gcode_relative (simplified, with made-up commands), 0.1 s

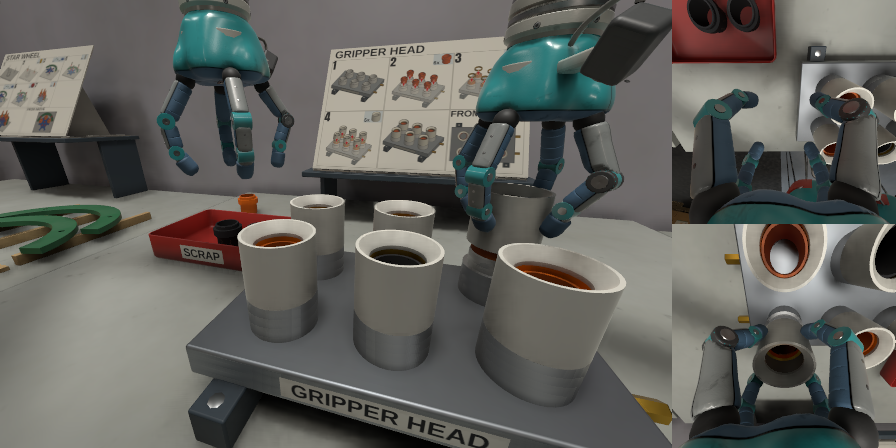R 425 49 144, 1 0 -100, 45 89 1, 52, tips 0 -32 123, 33 0 122, 0 33 123, -33 0 123. L 337 306 180, 0 0 -100, 89 -46 0, 75, tips 0 44 123, 44 0 123, 0 -44 123, -44 0 123. Base. Head 34 21. Camera 154 52 216, 78 52 -35, 56 -83 0

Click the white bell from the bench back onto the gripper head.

T1 G91 G1 X0.0 Y0.3 Z-4.5 A0.0 B0.0 C0.0 S37.3
T2 G91 G1 X0.0 Y0.0 Z0.0 A0.0 B0.0 C0.0 S75.6
